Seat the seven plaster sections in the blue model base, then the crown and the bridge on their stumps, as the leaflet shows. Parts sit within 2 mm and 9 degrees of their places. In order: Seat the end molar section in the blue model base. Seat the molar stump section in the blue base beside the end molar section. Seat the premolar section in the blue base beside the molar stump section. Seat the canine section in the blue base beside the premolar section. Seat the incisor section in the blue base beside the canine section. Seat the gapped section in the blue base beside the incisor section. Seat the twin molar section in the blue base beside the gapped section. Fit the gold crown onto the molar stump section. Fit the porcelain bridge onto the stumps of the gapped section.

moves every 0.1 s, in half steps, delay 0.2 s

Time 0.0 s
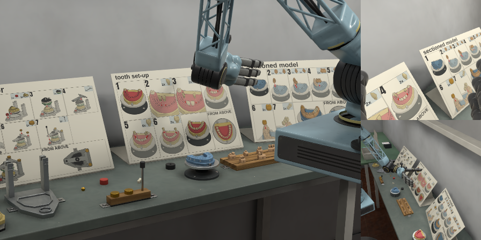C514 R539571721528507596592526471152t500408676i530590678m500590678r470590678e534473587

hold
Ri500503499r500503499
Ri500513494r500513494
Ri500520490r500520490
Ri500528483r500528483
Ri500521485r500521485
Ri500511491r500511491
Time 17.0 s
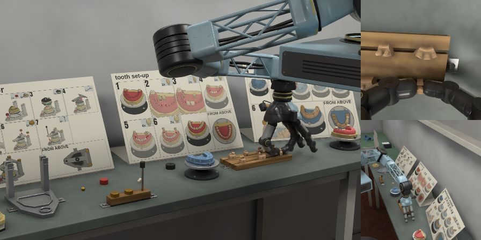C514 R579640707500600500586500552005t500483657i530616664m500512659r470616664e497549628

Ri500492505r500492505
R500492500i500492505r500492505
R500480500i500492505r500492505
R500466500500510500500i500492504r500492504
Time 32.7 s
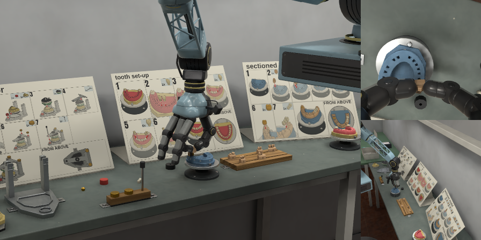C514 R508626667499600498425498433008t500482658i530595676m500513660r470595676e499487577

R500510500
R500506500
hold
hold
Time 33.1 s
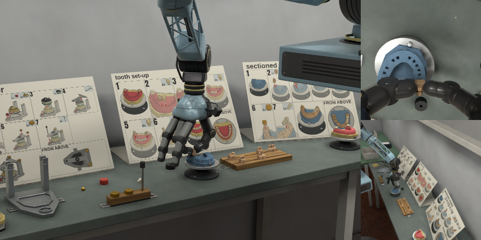C514 R508628667499600498425498433008t500482658i530595676m500513660r470595676e499489577

R500504500
R502506501
R502508501
R500508500
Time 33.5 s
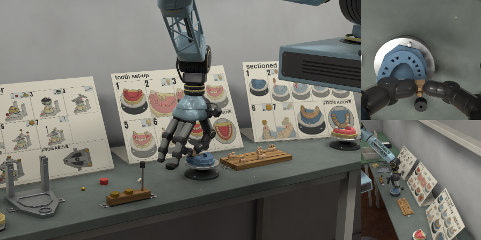C514 R508628667499600498425498434008t500482658i530595676m500513660r470595676e499489577

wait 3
R500500500t500503498m500494497
Rt500501499m500498499
Rt500499500m500501500
hold
Rt500499500m500501500
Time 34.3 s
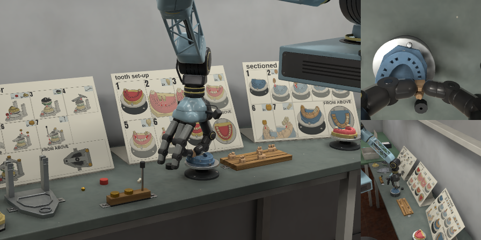C514 R508629667499600498425498434008t500482657i530595676m500513660r470595676e499490577

Rt500498500m500501500
Rt500497500i500502499m500504500r500502499
Rt500496500
Rt500498500i500507497r500507497
Rt500501500i500517491r500517491
Rt500501500i500520488r500520488
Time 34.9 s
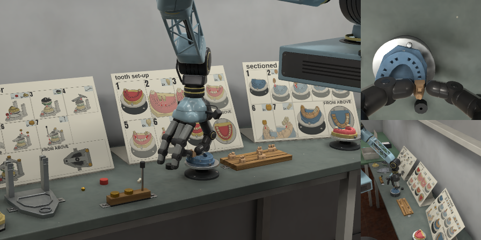C514 R508629667499600498425498433016t500478657i530598675m500518660r470598675e499490577

Ri500518488r500518488
Ri500513491r500513491
Ri500508494r500508494
Ri500505496r500504497
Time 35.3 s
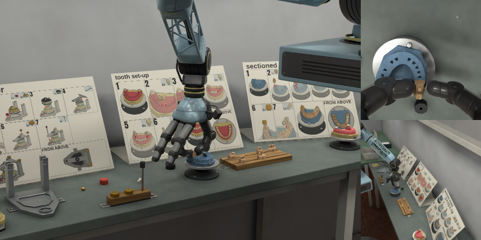C514 R508629667499600498425498433016t500479657i530620661m500518660r470620661e499490577

R502496501
R502482501500496500500
R502464501502490501500r500502498
R504454501503478502500e512474482
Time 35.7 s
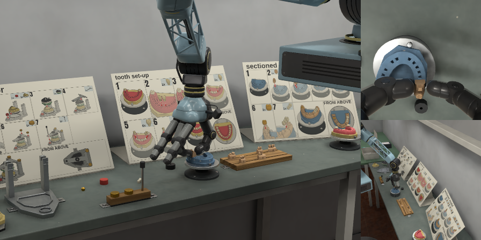C514 R508628667499600498426498433016t500479657i530625657m500518660r470623659e499488577

R510456503504468501500t500499500m500502500e513480474
R518470509504464501500r500503497e507490482
R532484515504464501500
R543494524506464502500
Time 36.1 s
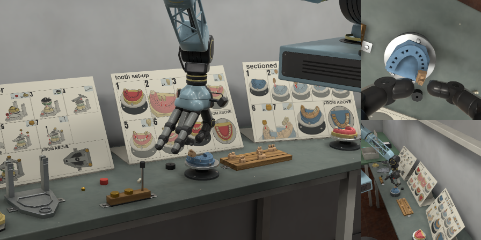C514 R509620667498600500439499420017t500479657i530625657m500519660r470623659e501484574

R547500525507464501500
R550504524507464501500e491532508
R550508524506464499500e488540508
R547512525506464499500e488546511
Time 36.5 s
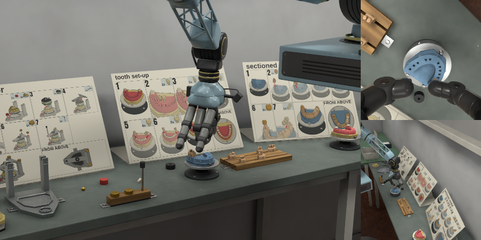C514 R518618672496600504463502407019t500478657i530625657m500520660r470622659e500486575

R547514525507464501500
R547516525507464501500
R547516525507464498500
R547518525507464498500e490564515
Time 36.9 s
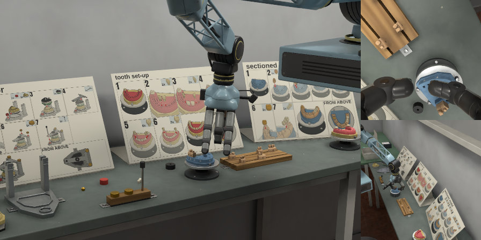C514 R530621678494600508494507400019t500478657i530625657m500520660r470622659e497498578

R548518523507464498500e491568511
R548518523508464499500e493574512
R545518523508464499500e496570515
R539520521507466498500e499570517
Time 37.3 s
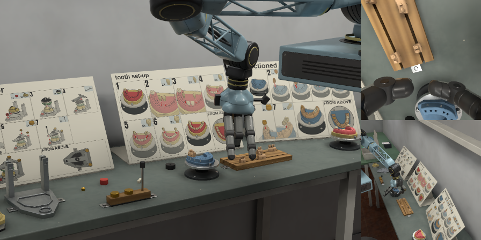C514 R539625683494599511518512402019t500478657i530625657m500520660r470622659e496508580

R532524515507468498500e504570508
R519530508506472499500e506564499
R509532502504480498500e508550493
R502522501501490498500e505530494
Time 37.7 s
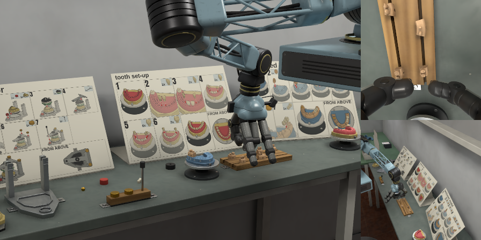C514 R547631687492599515544517412019t500478657i530625657m500520660r470622659e496527583

Re502512497
hold
hold
R498508499
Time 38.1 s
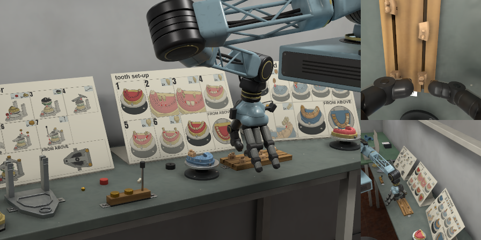C514 R547633687492599515548517414019t500478657i530625657m500520660r470622659e496531582

R498518499
R498522499
R500522500
R500518500
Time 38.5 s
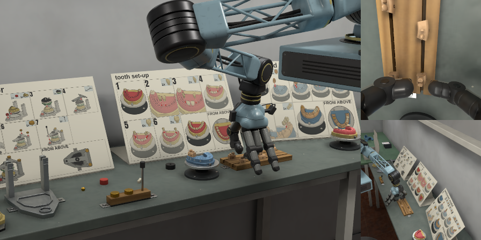C514 R547637687492599515548517414019t500478657i530625657m500520660r470622659e497532582

R500512500
R500506500
hold
hold
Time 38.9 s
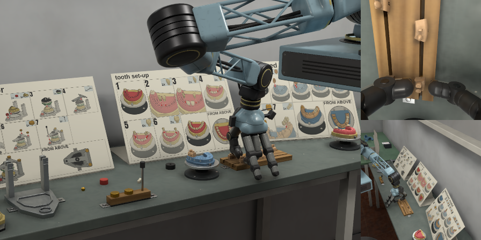C514 R546639687492599515548517414019t500478657i530625657m500520660r470622659e497534582

Rt500502500m500498500r500502498
Rt500505500m500495500
hold
Rt500504500m500495500
Rt500503500m500495500
Rt500503500m500495500
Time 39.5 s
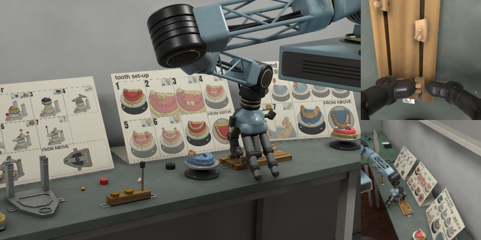C514 R546639687492599515548517414012t500481657i530625657m500516660r470621660e497534582

Rt500499500m500499499
Rt500501498i500498502m500496497r500501499
Rt500503497i500493506m500493495r500497503
Ri500491508r500493506
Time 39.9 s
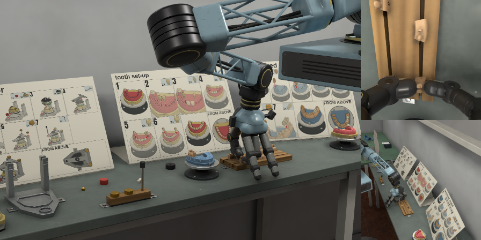C514 R546639687492599515548517414008t500482658i530625657m500514660r470621660e497534582

Rt500505498i500491507m500493497r500492506
Ri500492506r500492506
Ri500493505r500493505
R500502500i500495503m500492496r500492505
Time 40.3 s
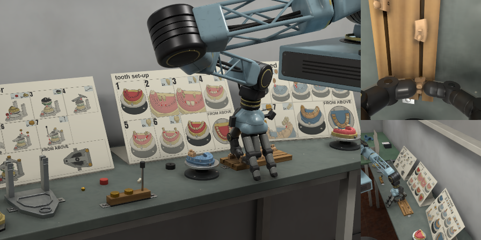C514 R547639687492599514548517414008t500482657i530615665m500514660r470616665e497534583

hold
R499502502i500497502r500493505
R499494502r500492505
R499484502503502502500
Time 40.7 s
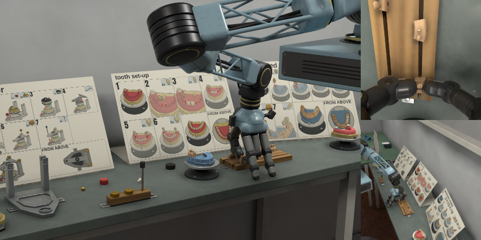C514 R547639686493599513548515414008t500482658i530609669m500513660r470610668e497533583

R500470500503512502500r500498501
R500458500499522502500r500498501
R494450498496528502500e491432505
R487448494494532501500e494424498
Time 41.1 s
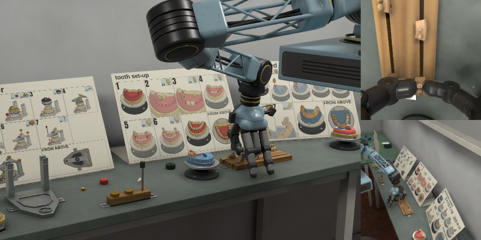C514 R546636687492599515545516412008t500482658i530605672m500513660r470603673e496530583

R474456484494534501500
R462468477494536501500r500498501
R451476471494536501500
R447480468496536499500e516428467
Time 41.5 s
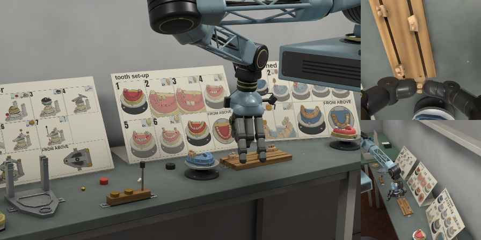C514 R544625685494599513523514404008t500482658i530604673m500513660r470602674e495513583

R448482466496536499500e517436465
R448482466496536499500e519444467
R446484468496534499500e518444474
R446488468496534499500e518452474
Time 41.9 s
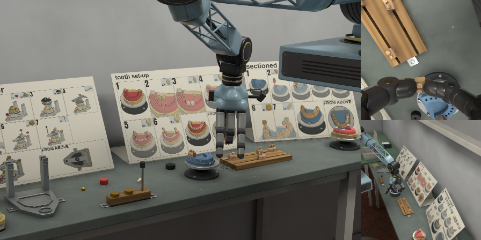C514 R533621678497599510496510401008t500482658i530604673m500513660r470601674e498497576

R445492466496536499500e517462478
R446496465494536498500e515470478
R448500469496536499500
R456506472497534498500
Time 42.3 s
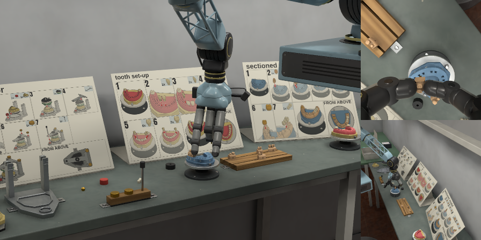C514 R520618670500600507466506406008t500482658i530604673m500513660r470600674e502485569

R469518481497528498500
R483528489497522500500
R494530498499512502500
R500524500500504500500
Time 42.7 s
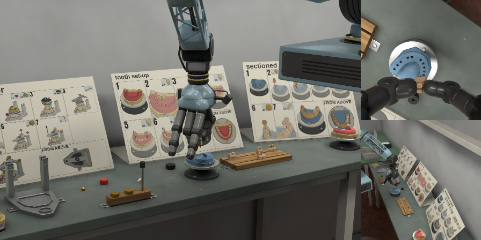C514 R512620664503600504445505416008t500482658i530604673m500513660r470600674e503485568

R503514500
hold
hold
hold
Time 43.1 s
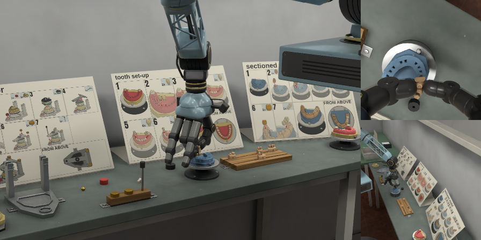C514 R511625664503600504442505418008t500482658i530604673m500513660r470600674e502487569

R499500502497500500500
R496502502496498502500
R498504503
R499504502e498510499
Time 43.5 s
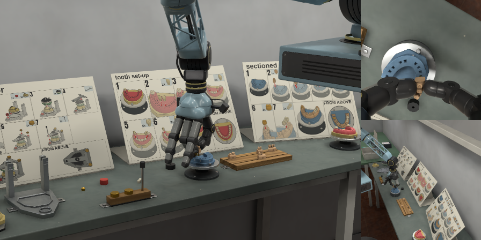C514 R511625664503600502443503418008t500482658i530604673m500513660r470600674e502487571

R497504500
R497504500
R499506502
R502508501
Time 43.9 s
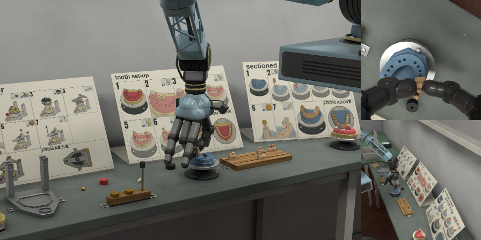C514 R510626665502600502443503418008t500482658i530604673m500513660r470600674e501489570

hold
R500504500
hold
R500500500
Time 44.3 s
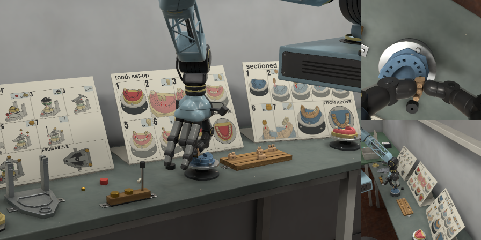C514 R510627665502600502443503418008t500482658i530604673m500513660r470600674e501489571

hold
R500502500
R500506500
R500508500
R500508500
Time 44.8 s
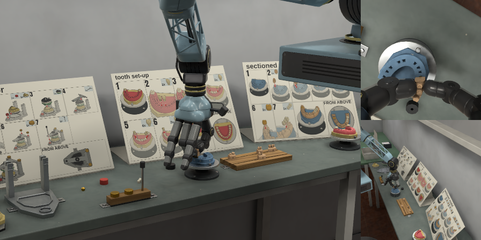C514 R510628665502600502443503418008t500482658i530604673m500513660r470600674e501490571

R500506500
hold
hold
R500500500
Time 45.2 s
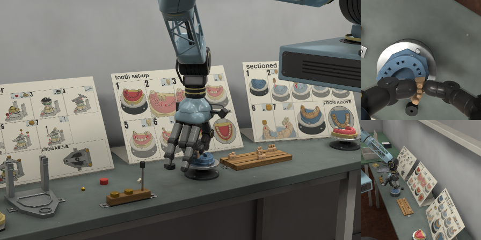C514 R510629665502600502443503418008t500482658i530604673m500513660r470600674e501491571

Rt500503498i500503498m500494497r500499500
Rt500501499i500501499m500498499
Rt500499500i500501500m500501500r500501500
Rr500501500
Rt500499500i500502499m500502500
Rt500498500m500502500
Rt500496500i500501500m500504500r500501499
